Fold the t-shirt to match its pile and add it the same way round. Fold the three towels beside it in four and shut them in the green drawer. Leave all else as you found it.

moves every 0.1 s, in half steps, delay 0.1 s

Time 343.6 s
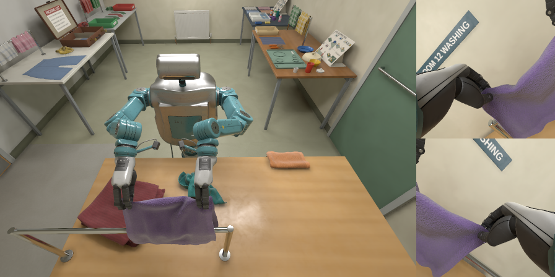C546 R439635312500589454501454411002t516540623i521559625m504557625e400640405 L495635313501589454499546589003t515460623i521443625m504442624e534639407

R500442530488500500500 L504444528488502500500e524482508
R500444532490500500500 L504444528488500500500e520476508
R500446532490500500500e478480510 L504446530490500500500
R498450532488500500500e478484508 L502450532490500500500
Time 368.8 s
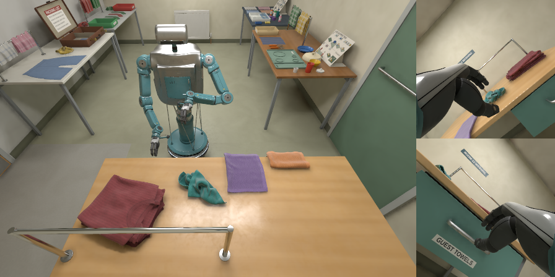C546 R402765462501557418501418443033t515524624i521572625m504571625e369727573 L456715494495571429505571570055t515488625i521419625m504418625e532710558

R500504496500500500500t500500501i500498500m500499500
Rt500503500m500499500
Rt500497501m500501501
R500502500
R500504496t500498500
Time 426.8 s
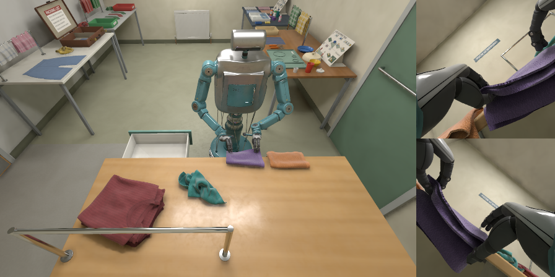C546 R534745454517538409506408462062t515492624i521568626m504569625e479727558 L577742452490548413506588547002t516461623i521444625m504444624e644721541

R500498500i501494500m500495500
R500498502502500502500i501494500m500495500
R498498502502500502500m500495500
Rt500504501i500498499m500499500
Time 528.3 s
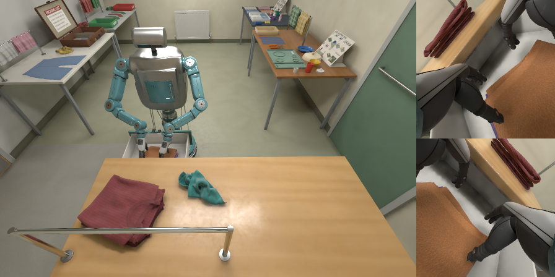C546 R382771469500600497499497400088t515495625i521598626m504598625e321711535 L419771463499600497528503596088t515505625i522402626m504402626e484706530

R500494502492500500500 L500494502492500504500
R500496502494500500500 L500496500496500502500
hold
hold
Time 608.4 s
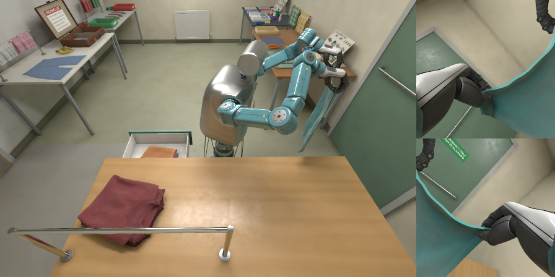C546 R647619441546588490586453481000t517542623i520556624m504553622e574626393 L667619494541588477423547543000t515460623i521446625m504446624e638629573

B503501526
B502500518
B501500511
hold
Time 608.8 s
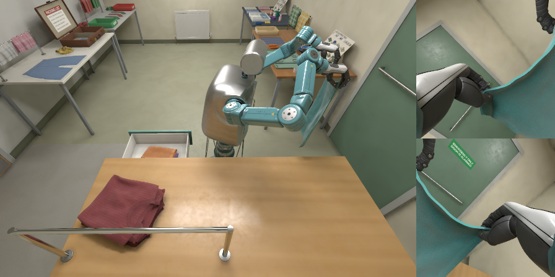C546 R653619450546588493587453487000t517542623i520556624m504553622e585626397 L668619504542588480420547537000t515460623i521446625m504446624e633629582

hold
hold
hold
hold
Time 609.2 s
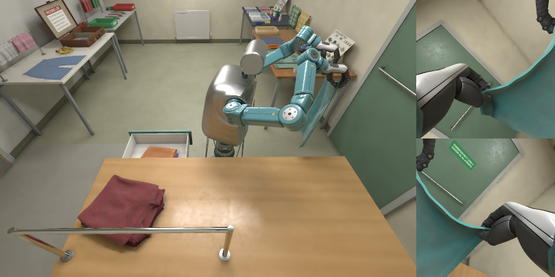C546 R653619450546588494587453488000t517542623i520556624m504553622e585626397 L668619504542588481420547537000t515460623i521446625m504446624e633629583

hold
hold
hold
hold
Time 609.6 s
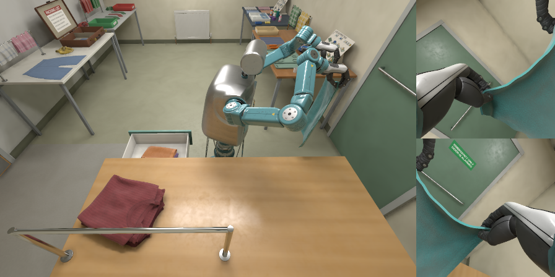C546 R653619450546588494587453488000t517542623i520556624m504553622e585626397 L668619504543588481420547537000t515460623i521446625m504446624e633629583

hold
hold
hold
hold
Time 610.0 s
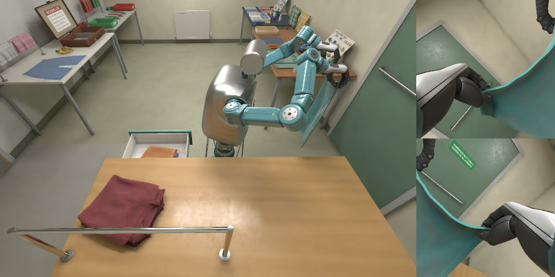C546 R653619450546588494587453488000t517542623i520556624m504553622e585626397 L668619504543588481420547537000t515460623i521446625m504446624e633629583

hold
hold
hold
hold
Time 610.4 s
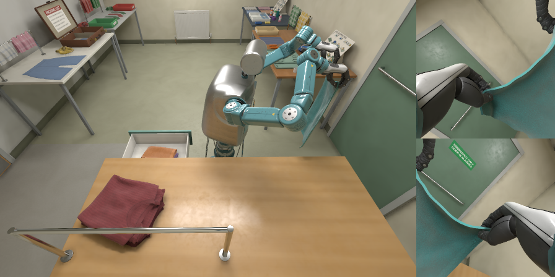C546 R653619450546588494587453488000t517542623i520556624m504553622e585626397 L668619504543588481420547537000t515460623i521446625m504446624e633629583

hold
hold
hold
hold
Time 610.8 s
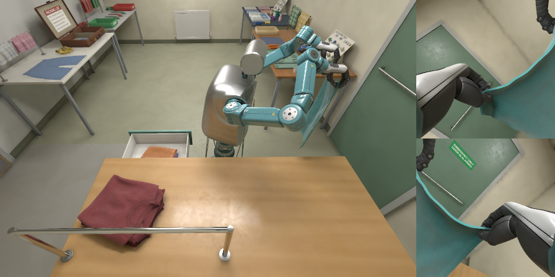C546 R653619450547588494587453488000t517542623i520556624m504553622e585626397 L668619504543588481420547537000t515460623i521446625m504446624e633629583

hold
R498500494 L496500495
R494500487 L492500488
R492500479500498500500 L486500481500498500500
R490500474 L482500476
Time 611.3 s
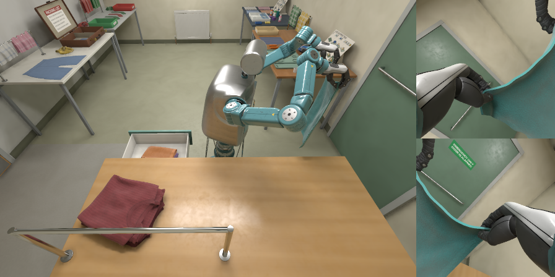C546 R652619448547588494587453488000t517542623i520556624m504553622e584627395 L667619503542588481419547537000t515460623i521446625m504446624e633628581

R487500470 L481500472500498500500
R486500469500498500500 L481500470500498500500
R486500467 L479500471500498500500
R486500467500498500500 L479500471500496500500
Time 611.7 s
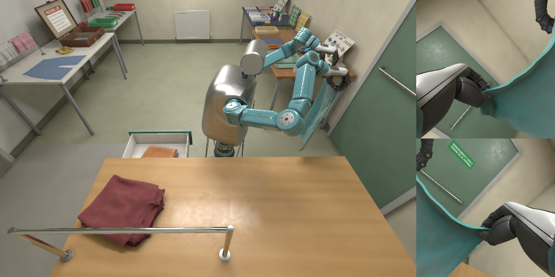C546 R650619443547588494588453489000t517542623i520556624m504553622e581628392 L664619497543588481419547535000t515460623i521446625m504446624e634627577

R486502469 L479500471
R488502468500498500500 L479500471500498500500
R488500468 L479500471500498500500
R486500469 L479502471
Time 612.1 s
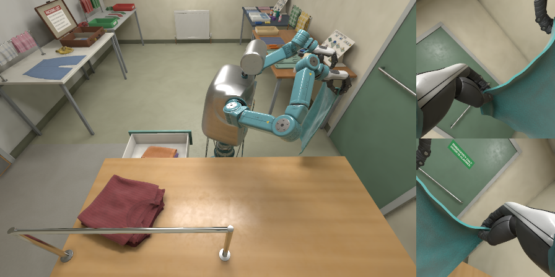C546 R647619436547588495588453490000t517542623i520556624m504553622e577631386 L659619491543588482418547534000t515460623i521446625m504446624e634624570

R485502469500498500500 L478502469500498500500
R486502469 L479502471e494482473
R486502469499498502500 L479502471500498500500e487472479
R487500470 L479500471500496500500e486470481
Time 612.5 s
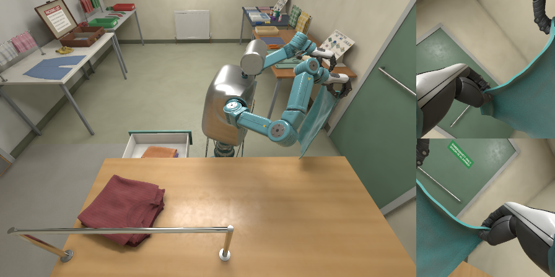C546 R643620428547588496588453491000t517542623i520556624m504552622e571634381 L654620484544588483418547532000t515460623i521446625m504446624e633619563

R485500471500498500500 L477500471e487474477
R485502469 L477502471500498500500e485474479
R486502469500498500500 L479504471500498500500e484472480
R487500470500498500500 L479502473e484476475
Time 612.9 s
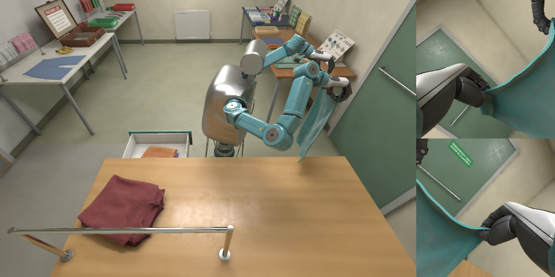C546 R640620421547588496588453492000t517542623i520556624m504552622e566636377 L649620478544588484417547531000t515460623i521446625m504446624e629613558

R487502470500498500500 L477502473500498500500e488484472
R487502470 L477502471500498500500e484480474
R485502471500498500500 L479502471500496500500e478472475
R485502469500496500500 L477502473500496500500e474468476
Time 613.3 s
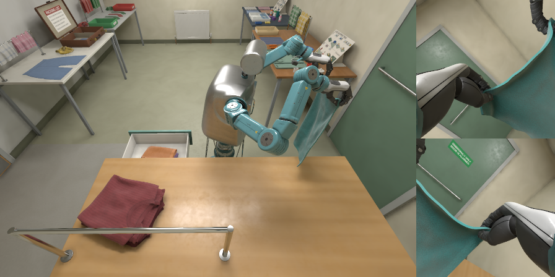C546 R637620415547588497588453494000t517542623i520556624m504552622e561639374 L644620471544588485417547529000t515460623i521446625m504446624e626608552

R485504471501496502500 L477504471501496502500e470468478
R487504470501496502500 L479504471e468470478
R487506470 L479504473498496501500e470472478
R485506471500498500500 L477506473498496501500e477480471
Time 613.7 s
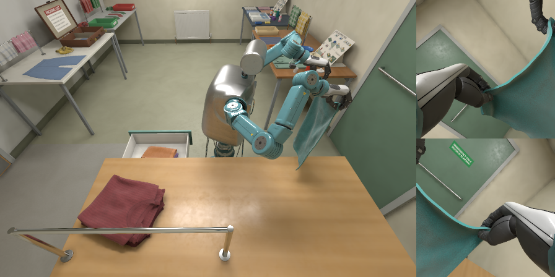C546 R634621408546589498589454496000t517542623i520556624m504552622e555641371 L640621465544589486415546527000t515460623i521446625m504446624e619602547

R484506474500496500500 L475506474501496502500
R485506471499496502500 L477508473501496502500
R487508470499496502500 L479508473500496500500
R488508472501496502500 L477508473500496500500
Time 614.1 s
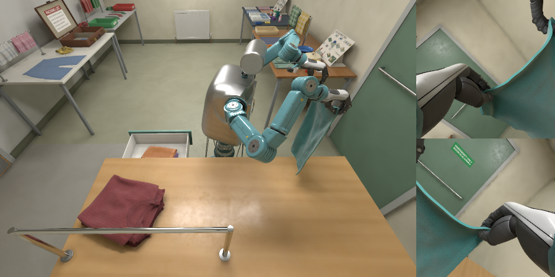C546 R631623402546589499589454499000t517542623i520556624m504552622e549644369 L635623460544589488414545524000t515460623i521446625m504446624e616600540

R485508471 L475508472500496500500
R485510471500498500500 L477508471501496502500e472490471
R486510473500496500500e467506493 L477508473e463482475
R486510473501496502500 L477508473500496500500e460480477
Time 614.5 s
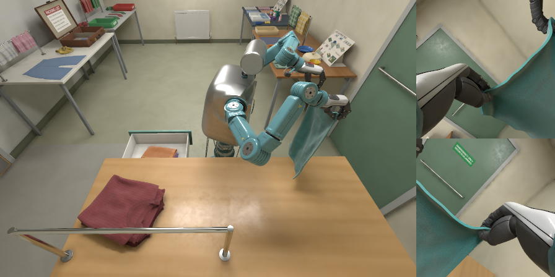C546 R628624397545589500589455500000t517542623i520556624m504552622e545646368 L630625454544589489413545522000t515460623i521446625m504446624e612599534

R484508474501496502500 L477510473500496500500e461482474
R484510474 L477510473501496502500e469492472
R486510475498498501500 L478510475
R489508478498496501500 L481510479500496500500
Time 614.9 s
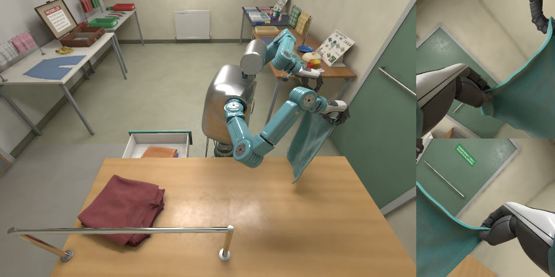C546 R625627391544590501590456503000t517542623i520556624m504552622e537647367 L625627448543590491412544519000t515460623i521446625m504446624e603596527

R491506484 L485506484
R492506488501498502500 L488504489
R496504493 L494502495
hold
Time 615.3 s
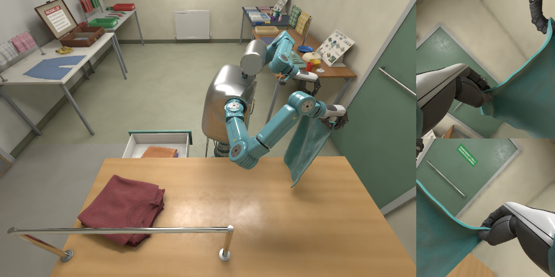C546 R623628387544590502590456504000t517542623i520556624m504552622e534648367 L622628445543590491412544518000t515460623i521446625m504446624e601597524

hold
L500500500
hold
hold
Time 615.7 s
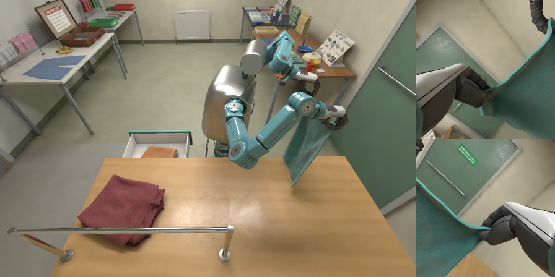C546 R623628387544590502590456505000t517542623i520556624m504552622e534648367 L622628445543590491412544518000t515460623i521446625m504446624e601597523

hold
hold
hold
hold
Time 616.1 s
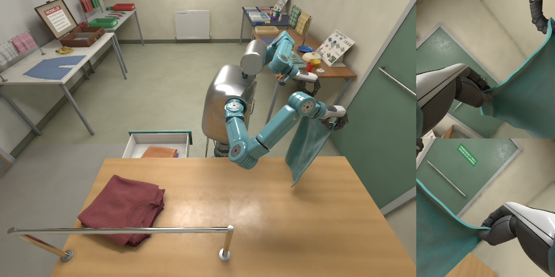C546 R623628387544590502590456505000t517542623i520556624m504552622e534648367 L622628445543590491412544518000t515460623i521446625m504446624e601597523

hold
hold
hold
hold
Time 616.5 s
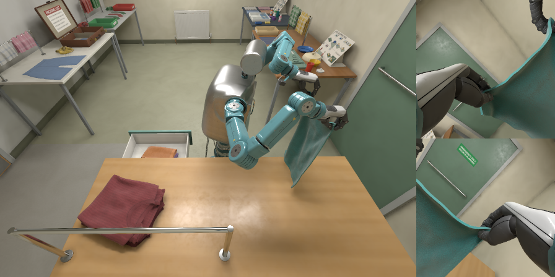C546 R623628387544590502590456505000t517542623i520556624m504552622e534648367 L622628445543590491412544518000t515460623i521446625m504446624e601597523

hold
hold
hold
hold
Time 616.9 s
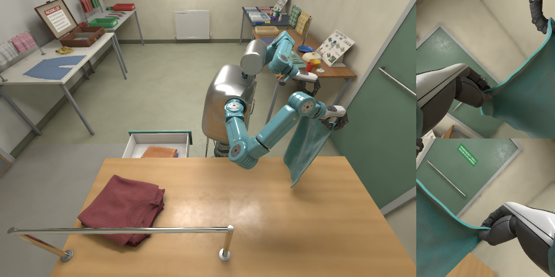C546 R623628387544590502590456505000t517542623i520556624m504552622e534648367 L622628445543590491412544518000t515460623i521446625m504446624e601597523

hold
R502504501 L502500501501498502500
R505510503 L504500501
R509516502 L509504502
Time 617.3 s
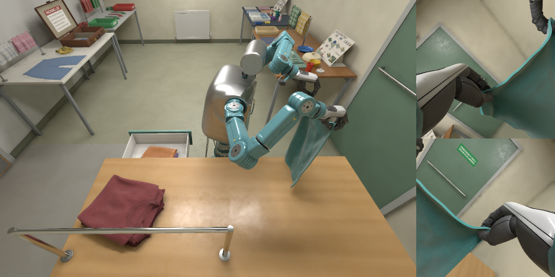C546 R623629387544590502590456505000t517542623i520556624m504552622e534648367 L622628445543590492412544517000t515460623i521446625m504446624e601597523

R511520501 L511506503
R517520501501500502500 L517510501501500502500
R521518500501500504500 L521516500501500504500
R525518501499500504500 L525520501500500506500
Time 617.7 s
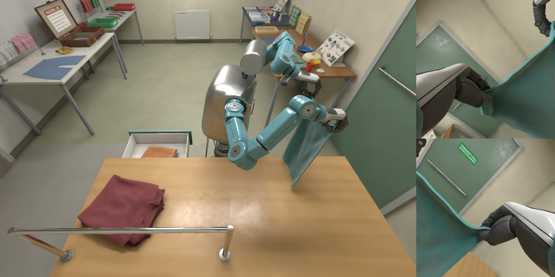C546 R625633388543590502590457505000t517542623i520556624m504552622e534649367 L624630445542590492411543517000t515460623i521446625m504446624e603598524

R527518500499500504500 L525520501
R525516501 L525518501501500504500
R525516501501500502500 L525518501
R525516501501500502500 L527516500501500502500
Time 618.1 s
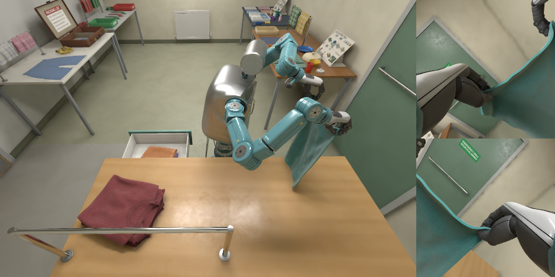C546 R631636388540591502591459505000t517542623i520556624m504552622e538650367 L630634445539592492410540517000t515460623i521446625m504446624e607600524

R527516500499500502500 L527516500
R525514501499500502500 L525514501501500502500
R525514501 L525514501501500502500e509504503
R525516499501500502500 L525516501499500502500
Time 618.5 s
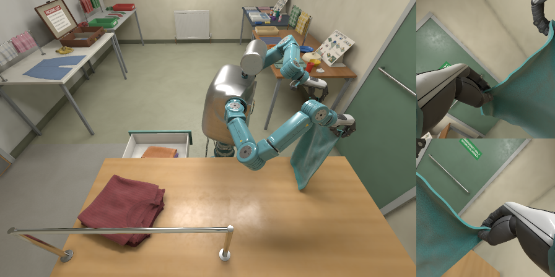C546 R637640388539592502592461505000t517542623i520556624m504552622e544651367 L636638445538592493409538518000t515460623i521446625m504446624e611603525

R525516501501500502500 L523516501499500502500
R525518501499500502500 L523518501501500502500e521520500
R523518499499500502500 L523518499501500502500e526528496
R521520500 L523518499501500502500
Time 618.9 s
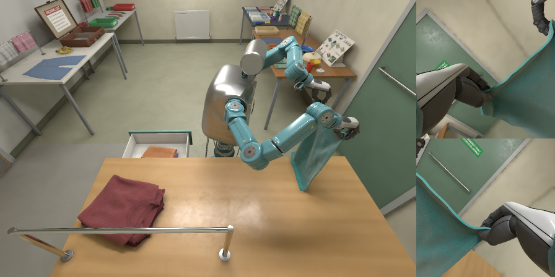C546 R642644388537593502593463505000t517542623i520556624m504552622e548652368 L641642446536593493409537518000t515460623i521446625m504446624e615607526

R521520500501500502500 L523518501501500502500
R521520502 L521520502501500502500
R523518501501500502500 L521522500501500502500
R523520499 L521522500501500502500e518522499
